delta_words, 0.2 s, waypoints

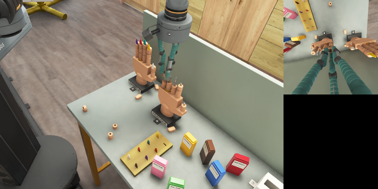R 107 468 585, 0 100 0, -94 0 34, 16. Base. Camera 682, 3 71 70, 100 -4 0

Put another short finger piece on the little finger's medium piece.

R down 10 tipaway 0 close 6 B500500500
